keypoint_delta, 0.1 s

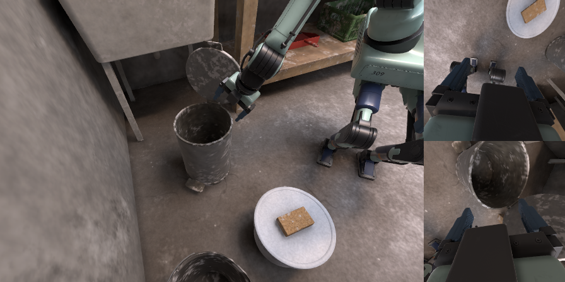R 37 438 501, -35 88 32, -69 -47 55, 94. L 482 320 264, 0 100 0, -91 0 41, 94. Camera 919, -3 78 63, 100 4 0

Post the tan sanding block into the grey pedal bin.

R536542456500501469511516492
